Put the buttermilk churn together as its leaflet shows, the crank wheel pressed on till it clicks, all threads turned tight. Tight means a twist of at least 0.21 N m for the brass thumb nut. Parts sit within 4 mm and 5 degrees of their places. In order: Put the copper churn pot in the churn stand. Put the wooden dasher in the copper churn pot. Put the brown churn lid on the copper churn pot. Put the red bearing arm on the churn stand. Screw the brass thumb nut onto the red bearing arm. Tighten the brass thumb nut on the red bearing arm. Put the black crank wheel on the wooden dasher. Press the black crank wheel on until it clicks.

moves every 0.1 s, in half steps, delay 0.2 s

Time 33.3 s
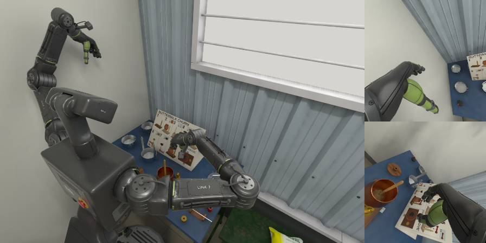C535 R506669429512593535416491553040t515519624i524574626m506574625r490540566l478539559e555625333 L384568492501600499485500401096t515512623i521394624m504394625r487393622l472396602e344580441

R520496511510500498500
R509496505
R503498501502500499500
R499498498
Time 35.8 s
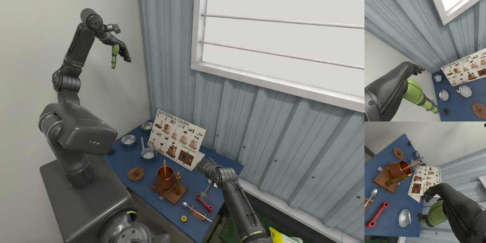C535 R535668384525589538432488573040t515519624i524574626m506574625r490540566l478539559e553626277 L428567473500600500460500408096t515512623i521394624m504394625r487393622l472396602e376580436

hold
hold
hold
hold
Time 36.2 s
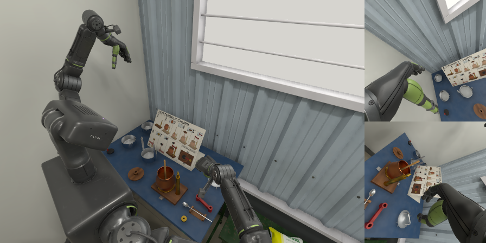C535 R535669386525589537432488573040t515519624i524574626m506574625r490540566l478539559e552626277 L428568476500600499460499408096t515512623i521394624m504394625r487393622l472396602e376580436

hold
L498500501
E511509
E532528
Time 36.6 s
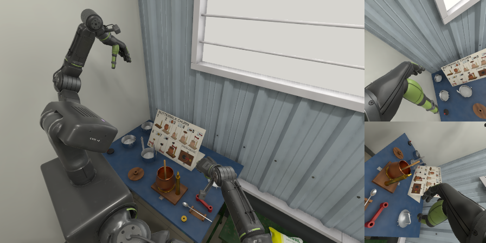C535 R535668385525589538432488573040t515519624i524574626m506574625r490540566l478539559e553626277 L428568475500600499460500408096t515512623i521394624m504394625r487393622l472396602e376580436

E551545
E554548
E538533
hold
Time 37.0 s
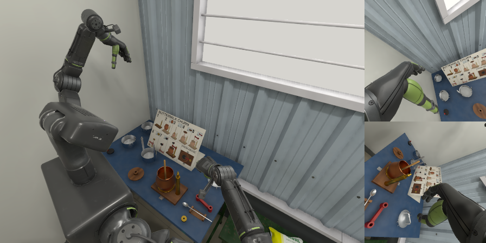C535 R535669385525589537432488573040t515519624i524574626m506574625r490540566l478539559e553626277 L428568475500600499460500408096t515512623i521394624m504394625r487393622l472396602e376580436

hold
hold
hold
hold
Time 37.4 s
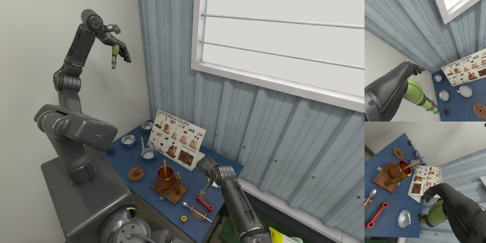C535 R535669385525589537432488573040t515519624i524574626m506574625r490540566l478539559e553626277 L428568475500600499460500408096t515512623i521394624m504394625r487393622l472396602e376580436

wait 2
Li499500500m500508500r500502501
Li497500500m500530494r500525500l501510505
Li495500500m501553474r501555484l504540505
Li495500500m502550454r502559458l507562483
Lm502529458r502537446l506551456
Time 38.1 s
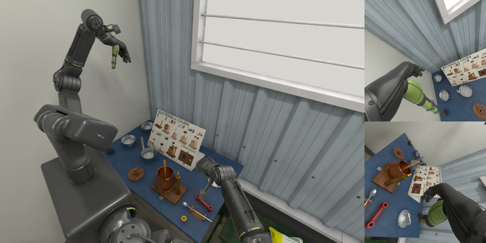C535 R535668385525589537432488573040t515519624i524574626m506574625r490540566l478539559e553626277 L428568475500600499460500408086t515512623i518395624m504428617r488423620l473411609e376580436

Lm501509476r501512463l503523457
Lr501501485l500502474
Lm500500498r500499497l500500494
Lm500500499r500500498l501500498
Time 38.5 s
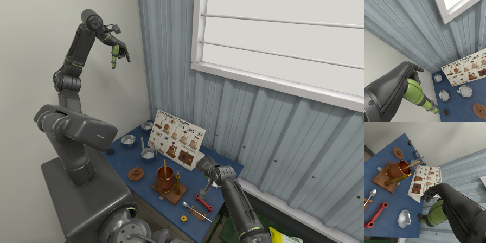C535 R535668385525589537432488573040t515519624i524574626m506574625r490540566l478539559e553626277 L428568475500600499460500408072t515512623i515395624m506457575r490460568l479462563e376580436

Lr500500499l501500498
L504502498500502500500
L508506498499506503500
L514512497499508503500l500499499
L519516498497508504500
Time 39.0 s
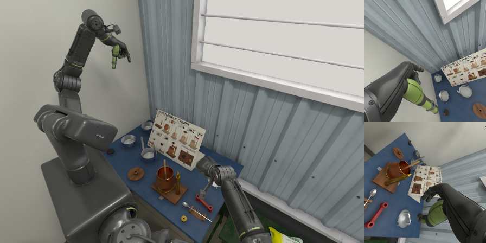C535 R535668385525589537432488573040t515519624i524574626m506574625r490540566l478539559e553626277 L429569475500600499458499409072t515512623i515395624m506456575r490460566l479462560e377580436

L523520498495510504500e516514515
L528524498495514504500e520518519
L530532499495518504500e516520519
L533536500495518504500e516522519
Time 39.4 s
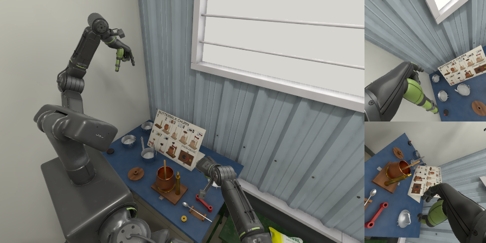C535 R535668385525589537432488573040t515519624i524574626m506574625r490540566l478539559e553626277 L434574475496600497451495413072t515512623i515395624m506456575r490460566l479461559e380583439

L534540497494520505500e519526522
L536544496493522503500e519528522
L538548495491524504500e519532522
L537552493491524504500e522536523
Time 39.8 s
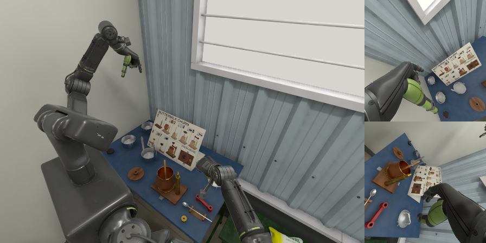C535 R535668385525589538432488573040t515519624i524574626m506574625r490540566l478539559e553625277 L442583475492599493439489422072t515512623i515395624m506456575r490460566l479461559e383588444

L537556493490524503500e522540523
L536562492490526503500e520548524
L532564489487528502500e518548523
L530566488487528500500e517552521
